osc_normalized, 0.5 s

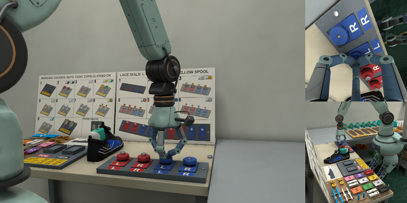R 385 -162 37, 0 0 -100, -50 86 0, 10, tips 0 -13 131, 12 7 132, -12 6 131. Base. Camera -264 -337 265, 95 31 -10, 30 -95 -4

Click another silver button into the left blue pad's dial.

[0.000, 0.000, 0.013, 0.000, 0.000, 0.000, 0.76, 0.000, -0.057, 0.022, 0.081, 0.045, 0.042, -0.076, 0.044, 0.041, 0.000, 0.000, 0.000]
